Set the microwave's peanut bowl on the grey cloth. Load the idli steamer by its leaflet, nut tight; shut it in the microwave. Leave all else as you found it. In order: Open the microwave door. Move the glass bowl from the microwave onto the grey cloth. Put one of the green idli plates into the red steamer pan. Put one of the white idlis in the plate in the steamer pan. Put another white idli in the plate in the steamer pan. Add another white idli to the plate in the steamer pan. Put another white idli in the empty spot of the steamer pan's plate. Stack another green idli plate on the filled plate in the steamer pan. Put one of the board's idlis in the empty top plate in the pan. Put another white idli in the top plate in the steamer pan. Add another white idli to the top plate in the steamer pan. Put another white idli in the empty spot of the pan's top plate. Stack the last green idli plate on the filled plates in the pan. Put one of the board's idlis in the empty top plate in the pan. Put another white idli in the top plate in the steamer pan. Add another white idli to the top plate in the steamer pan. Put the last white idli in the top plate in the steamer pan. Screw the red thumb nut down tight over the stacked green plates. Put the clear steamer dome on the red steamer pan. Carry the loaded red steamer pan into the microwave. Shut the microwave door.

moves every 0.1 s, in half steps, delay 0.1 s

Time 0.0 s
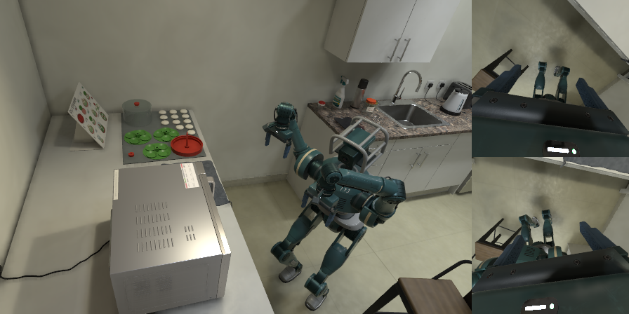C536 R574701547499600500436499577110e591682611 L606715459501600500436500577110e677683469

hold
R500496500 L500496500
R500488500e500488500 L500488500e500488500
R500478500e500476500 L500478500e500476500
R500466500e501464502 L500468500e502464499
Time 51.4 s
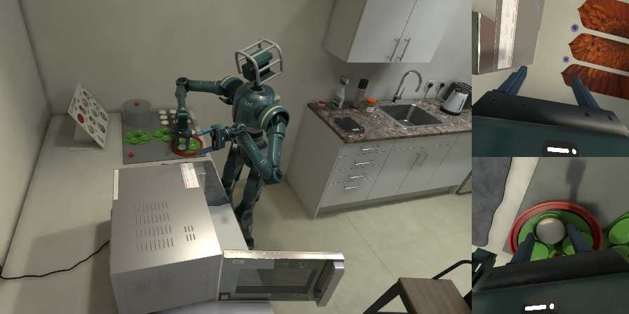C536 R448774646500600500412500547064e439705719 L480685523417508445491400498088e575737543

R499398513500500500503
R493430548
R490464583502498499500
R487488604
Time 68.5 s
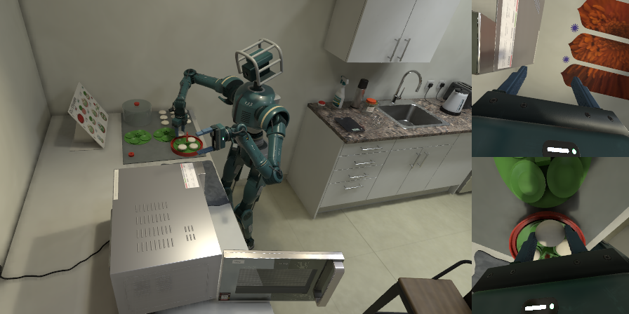C536 R441770666500600500546500589054e445700739 L481685523417508445491400498088e575737543

hold
hold
hold
hold
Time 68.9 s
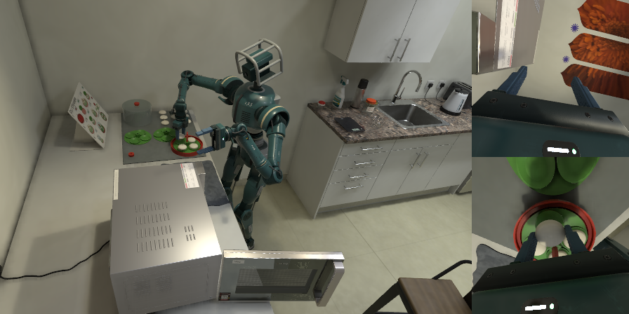C536 R442770664500600500546500589054e444700737 L481685524417508445492400498088e575737543

hold
R500522500
R500542500
R498542501500502500500
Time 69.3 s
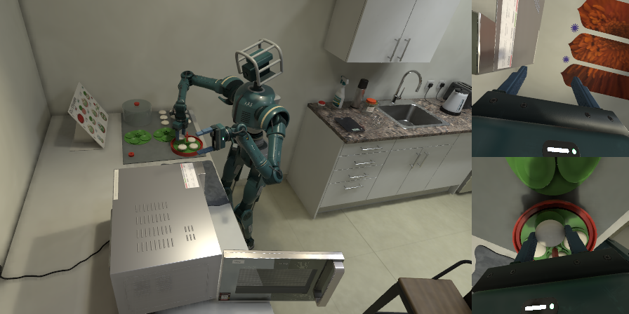C536 R442774663500600500546500589054e444702736 L481685524417508445492400498088e575737543

R501528502500502500510
R500512500
R500504500
hold
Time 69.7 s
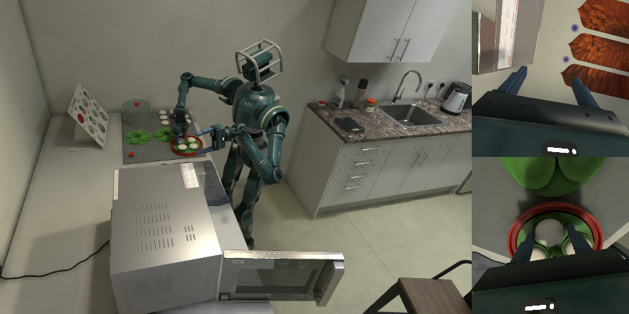C536 R442778664500600500547500588064e444703736 L481685523417508445492400498088e575737543

R500494500
R498460501
R494426502
R481418516
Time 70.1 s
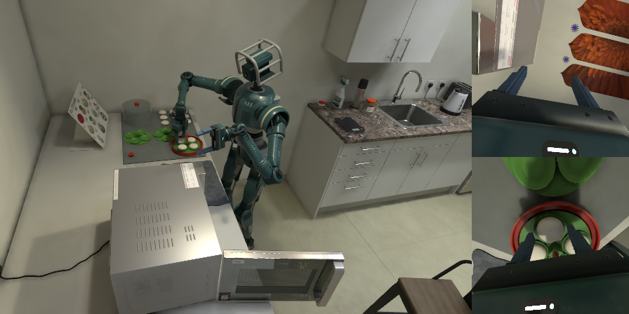C536 R442772664500600500547500588064e444702736 L480685523417508445491400498088e575737543

R463430532502502499491
R444458548501506497500
R435484558499506498500e524492544
R429498564500506500500e525496542
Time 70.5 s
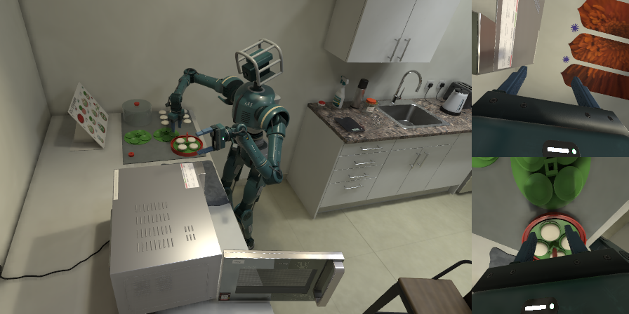C536 R431760673501600500550500587055e449698746 L480685523417508445491400498088e575737543

R429500564501506502500e522498534
R429500564501506502500e519502527
R433500558501506502500e514500520
R457500538
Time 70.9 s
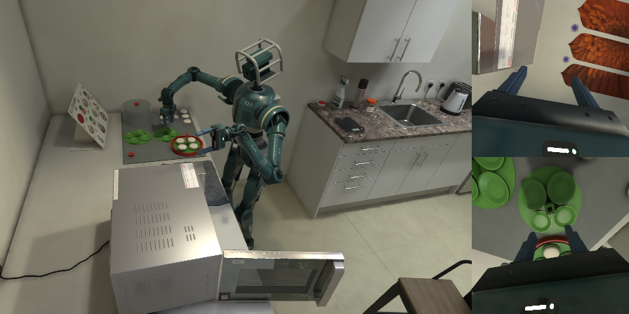C536 R418760685500600500553500585055e452697751 L481685523417508445492400498088e576737543

hold
hold
hold
hold
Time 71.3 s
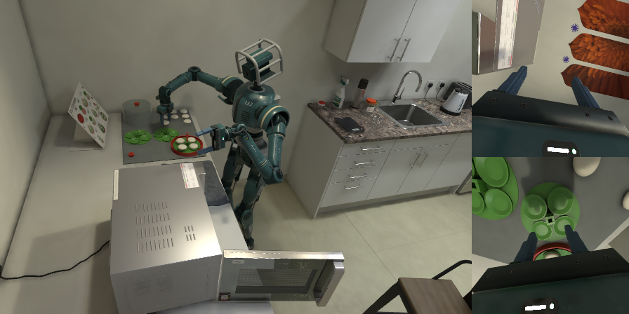C536 R415760689500600500554500584055e453697752 L481685523417508445492400498088e576736543

hold
R500536500500500500488
R500570500499502498500
R500582500
R500574500
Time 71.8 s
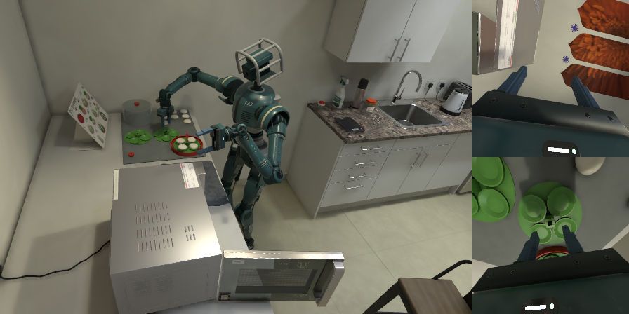C536 R415769689501600500555500584043e452700751 L481685523417508445491400498088e576736543

R502560499
R502542499
R500522500
R500508500
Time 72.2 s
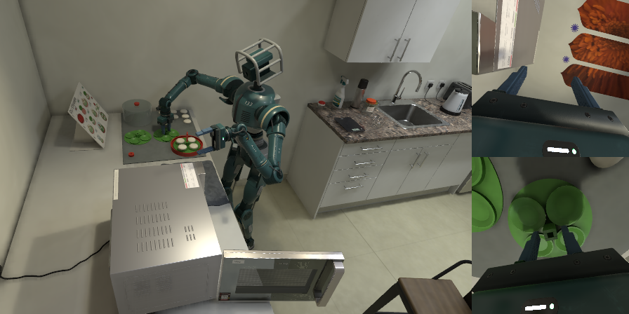C536 R415781688501600500555500584043e451702749 L481685523417508445491400498088e575736543

hold
R500500500500500500466
hold
hold
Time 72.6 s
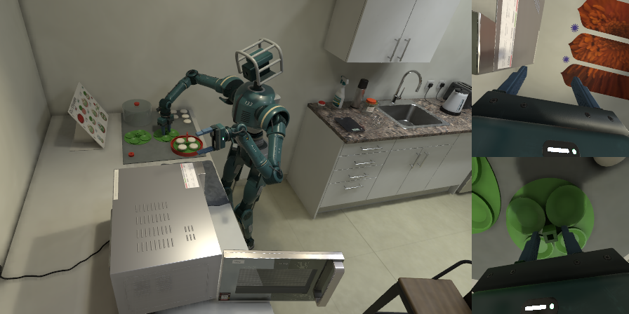C536 R415781688501600500555500584040e451702749 L481685523417508445492400498088e575736543

hold
hold
hold
R500492500
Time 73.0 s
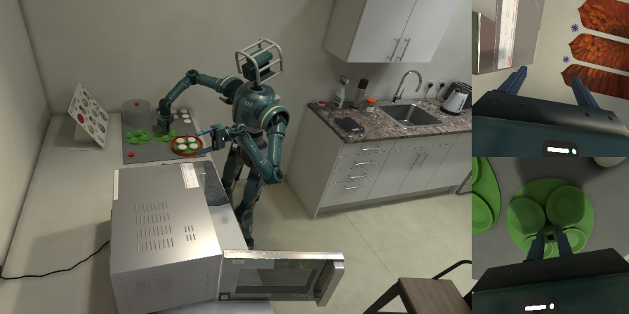C536 R415781688501600500555500584024e451702749 L481685523417508445491400498088e575736543

R500454500
R500410500
R499386498e510470513 Le499500498
R501388497e507470508
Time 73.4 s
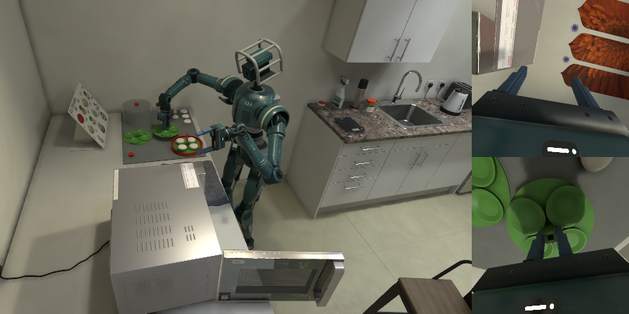C536 R415766688500600500555500584024e453699752 L481685524417508445492400498088e575737543

R509400490500496500500
R521418481500488500500
R536448471502476499500
R547474462502466499500
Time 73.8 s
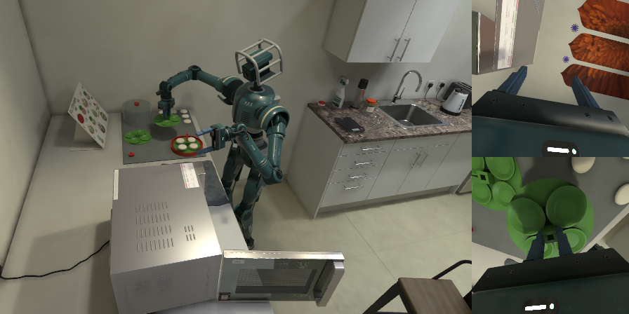C536 R418749686500600500549500587024e453695752 L481685524417508445492400498088e575737543

R556492457500462500500
R560498455497462499500
R561500453499460498500
R561500453500460500500
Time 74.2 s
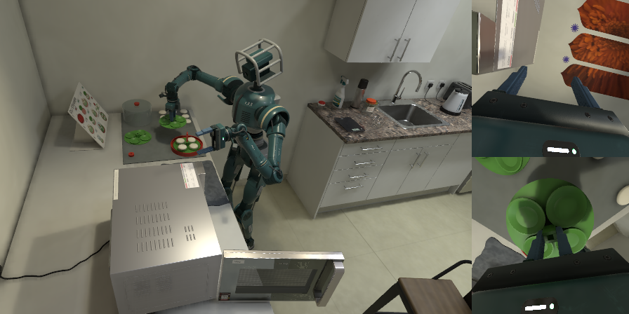C536 R431747675500600500520500598024e450695747 L481685524417508445492400498088e575736543

R561500453500462500500
R562500454499462498500e481492467
R562500454499460498500e480486459
R559500453499462498500
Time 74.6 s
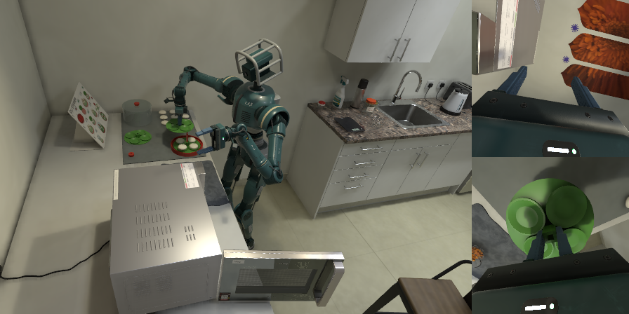C536 R443747666500600500494500600024e447694742 L481685523417508445491400498088e575736543

R554504457500466500500
R544508465500472500500
R527508481498482501500
hold
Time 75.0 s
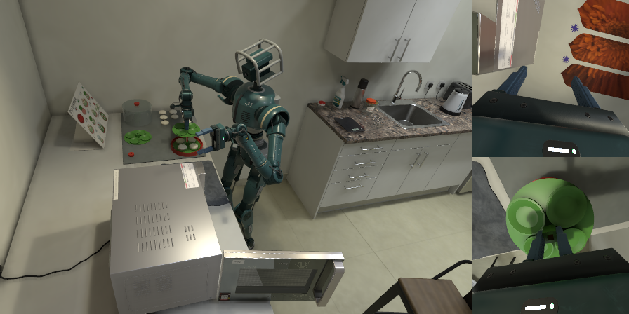C536 R453749658500600500471500596024e442693731 L481685523417508445491400498088e575737543

R500500500499500498500
hold
hold
hold
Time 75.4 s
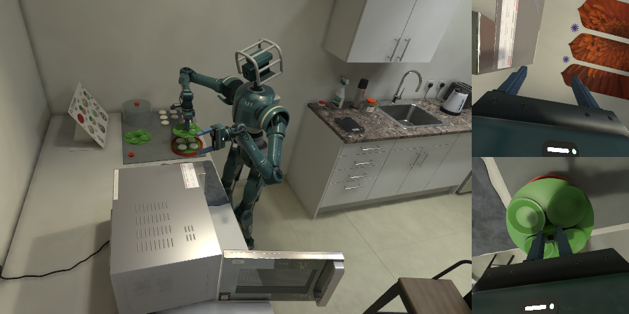C536 R453749658501600500470500596024e442693732 L481685523417508445491400498088e575737543

R500502500
R502506499
R503510501
R503510501
R500510500
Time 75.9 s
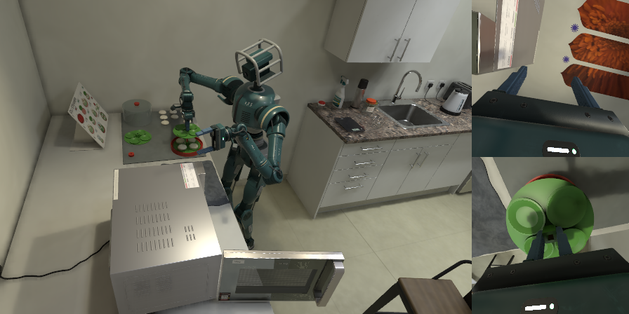C536 R454750658501600500470500596024e442693731 L481685523417508445491400498088e575737543

R500512500
R500512500
R500510500
R500510500
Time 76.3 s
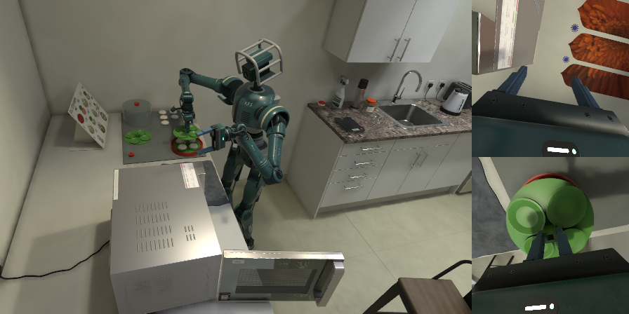C536 R454753658501600500471500596024e442694731 L481685523417508445491400498088e575737543

R500510500
R500510500
R500510500
R500508500
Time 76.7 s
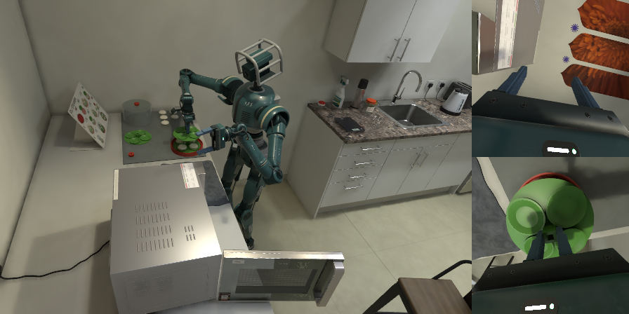C536 R454755658501600500471500596024e442696731 L481685523417508445491400498088e575737543

hold
hold
hold
R500522500
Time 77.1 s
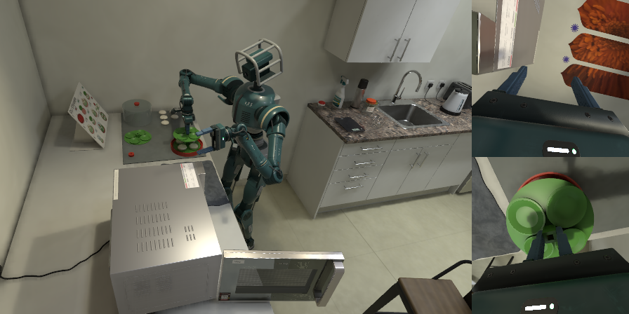C536 R454756658501600500471500596024e442696731 L481685523417508445491400498088e575737543

R500544500
R500554500
R500550500
R500538500
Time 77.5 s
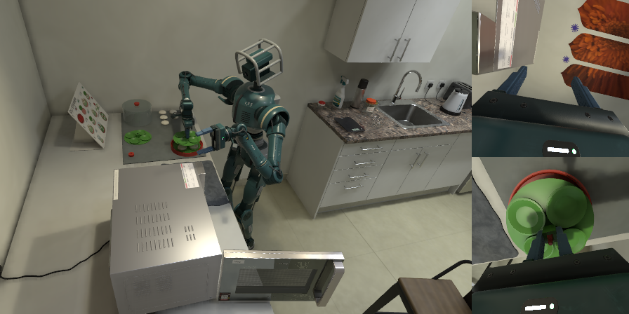C536 R453766658501600500471500596024e442700730 L480685523417508445491400498088e575737543

R500524500500498500516
R500510500
R500504500500500500500
hold
